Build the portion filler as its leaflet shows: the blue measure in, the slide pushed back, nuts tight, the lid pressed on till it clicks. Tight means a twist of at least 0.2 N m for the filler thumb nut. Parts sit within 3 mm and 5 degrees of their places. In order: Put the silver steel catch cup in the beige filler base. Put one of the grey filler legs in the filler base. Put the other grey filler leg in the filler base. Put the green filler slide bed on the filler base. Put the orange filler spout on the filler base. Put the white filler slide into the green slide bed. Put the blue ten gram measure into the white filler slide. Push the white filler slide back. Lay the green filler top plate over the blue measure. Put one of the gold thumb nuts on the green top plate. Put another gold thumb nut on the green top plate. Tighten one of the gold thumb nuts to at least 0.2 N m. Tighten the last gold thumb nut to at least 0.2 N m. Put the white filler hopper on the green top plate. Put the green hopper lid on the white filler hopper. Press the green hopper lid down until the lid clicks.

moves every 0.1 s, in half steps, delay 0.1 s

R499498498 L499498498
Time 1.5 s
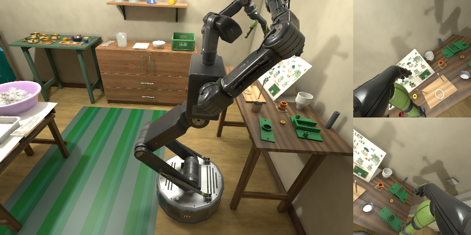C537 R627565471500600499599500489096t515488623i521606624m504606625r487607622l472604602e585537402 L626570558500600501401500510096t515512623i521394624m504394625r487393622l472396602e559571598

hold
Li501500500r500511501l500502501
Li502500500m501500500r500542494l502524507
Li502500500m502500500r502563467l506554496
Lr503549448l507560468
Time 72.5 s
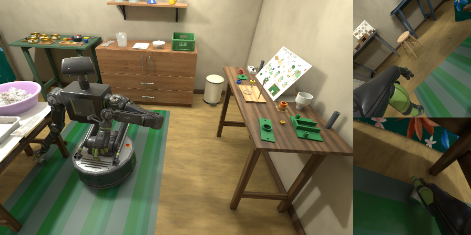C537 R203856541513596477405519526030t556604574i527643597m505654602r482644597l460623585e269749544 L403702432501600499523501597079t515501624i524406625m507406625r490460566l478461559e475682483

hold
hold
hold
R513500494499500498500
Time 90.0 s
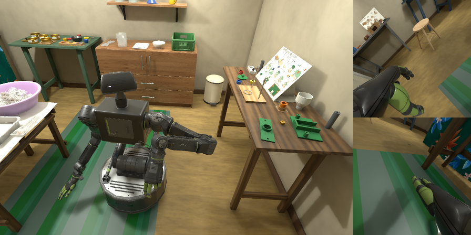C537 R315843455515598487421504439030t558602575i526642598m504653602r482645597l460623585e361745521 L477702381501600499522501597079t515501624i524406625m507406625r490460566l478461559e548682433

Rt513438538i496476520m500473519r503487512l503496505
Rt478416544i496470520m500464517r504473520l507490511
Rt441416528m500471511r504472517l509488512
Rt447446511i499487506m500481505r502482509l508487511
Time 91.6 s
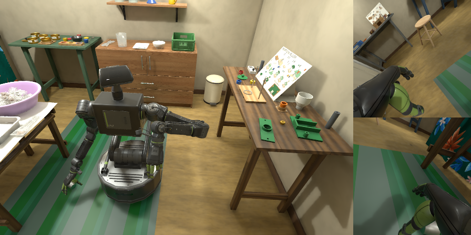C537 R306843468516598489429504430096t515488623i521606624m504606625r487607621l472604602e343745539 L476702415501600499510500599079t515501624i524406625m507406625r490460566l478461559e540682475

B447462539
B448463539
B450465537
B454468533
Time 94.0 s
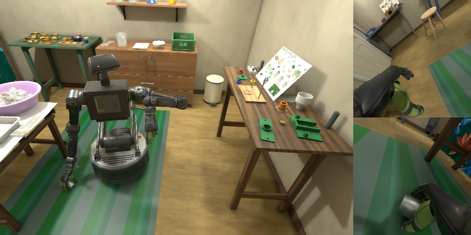C537 R288864485517598491447502415076t515501625i521593626m504593625r487593621l473593608e303749540 L464702467501600500490501599079t515501624i524406625m507406625r490460566l478461559e515682539

hold
hold
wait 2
R506504498t500503500i500496500m500496500r500496500l500497501
R511504496m500495500r500495500l500495502
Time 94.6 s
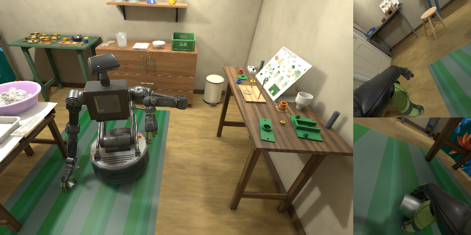C537 R288864485517598492447502415076t515502625i521592626m504593625r487593621l472594607e304749539 L464702467502600500490501599079t515501624i524406625m507406625r490460566l478461559e515682539

R509502495i500496500m500495500r500495500l500495501
Rt500503500i500496500m500495500r500495500l500496500
Ri500496500m500495500r500495500l500496500
Rt500503500i500496500m500495500r500495500l500495500
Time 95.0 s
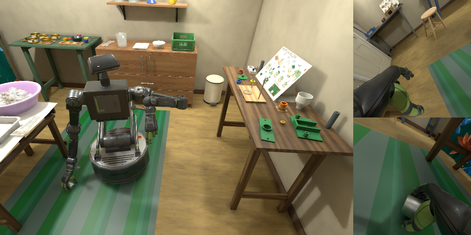C537 R289864485517598492447502415066t515505625i521587626m504586625r487586621l473586609e305750539 L464702467501600500490501599079t515501624i524406625m507406625r490460566l478461559e515682539

Rt500503500i500496500m500495500r500495500l500495500
Rt500503500i500496500m500495500r500495500l500496500
Rt500503500i500495500m500495500r500495500l500496500
Rt500503500i500495500m500495500r500495500l500496500
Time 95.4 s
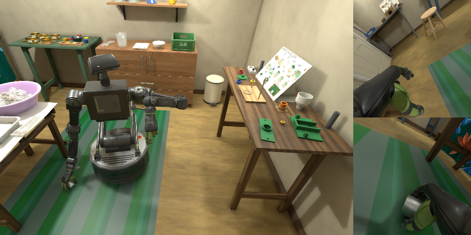C537 R289864485517598492447502415055t515509625i521581626m504579626r487579621l473580609e305750539 L464702467501600500490501599079t515501624i524406625m507406625r490460566l478461559e515682539

Rt500504500i500495500m500495500r500495500l500496500
Rt500504500i500495500m500495500r500495500l500496500
Rt500504500i500494500m500495500r500495500l500496500
Rt500505500i500494500m500495500r500495500l500495500
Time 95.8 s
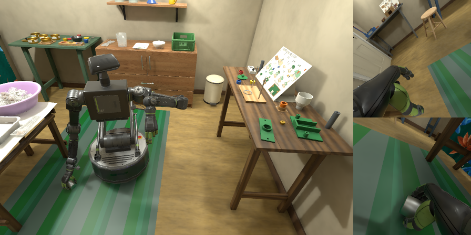C537 R289864485517598492447502415045t515513625i521574626m504573626r487573622l473574609e305750539 L464702467501600500490501599079t515501624i524406625m507406625r490460566l478461559e515682539

Rt500500499i500494500m500499500r501500500l500495500
Rt500505499i500498499m500499499r500499500l500496500
Rt500510499i500497499m500499499
Rt500513499i500496499m500497499
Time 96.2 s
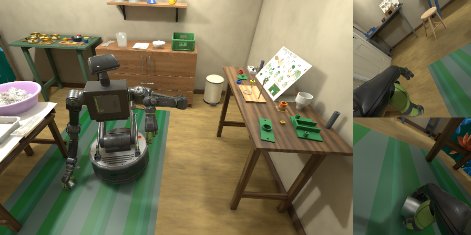C537 R289864485517598492447502415044t515513624i521572626m504571625r488572622l472569609e305750539 L464702467501600500490501599079t515501624i524406625m507406625r490460566l478461559e515682539

Ri500495499r500498500
Ri500493499m500496499l500498500
hold
Rt501511499r500498499
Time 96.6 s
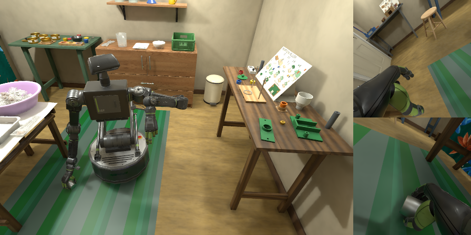C537 R289864485517598492447502415042t515515624i521572626m504571625r487571622l472568609e305750539 L464702467502600500490501599079t515501624i524406625m507406625r490460566l478461559e515682539

hold
hold
hold
hold
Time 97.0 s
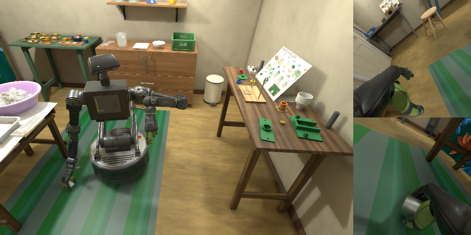C537 R289864485517598492447502415042t515515624i521572626m504571625r487570621l472567609e305750539 L464702467501600500490501599079t515501624i524406625m507406625r490460566l478461559e515682539

hold
R503488501t500512498i499492498r500499500
R502470499t500513498
R500458500
R500452500t501512499
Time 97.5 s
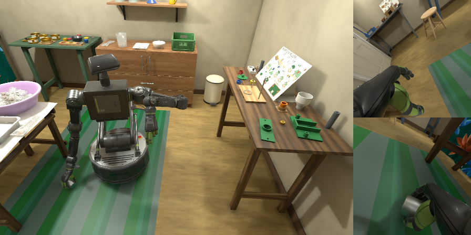C537 R290858484517598492447502415041t515515624i520572625m504571625r487570621l472567609e306748549 L464702467502600500490501599079t515501624i524406625m507406625r490460566l478461559e515682539

R498450501
R498450501
R500456500
R500464500
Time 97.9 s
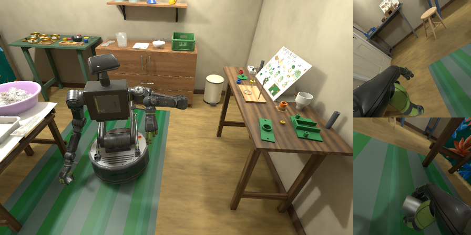C537 R289847485517598492447502415041t515515624i520572625m504570625r487570621l472567609e309746560 L464702467502600500490501599079t515501624i524406625m507406625r490460566l478461559e515682539

R499480498
R500494500
hold
hold
